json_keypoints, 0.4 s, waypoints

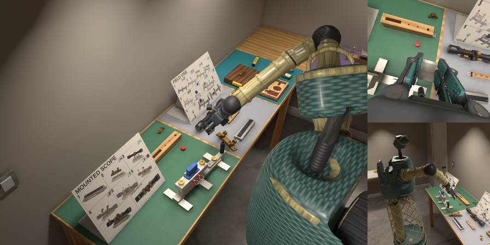R 675 -306 202, 50 5 -87, 10 -99 0, 35. Base. Camera -97 700 1347, 51 -54 -66, -72 -69 1
{"arm": {"points": [615.4, -312.1, 305.7, 672.5, -278.5, 201.9, 678.1, -333.5, 201.9]}, "base": [0.0, 0.0, 0.000]}

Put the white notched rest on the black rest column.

{"arm": {"points": [536.5, -328.2, 330.8, 595.6, -314.4, 226.7, 596.8, -334.4, 226.7]}}
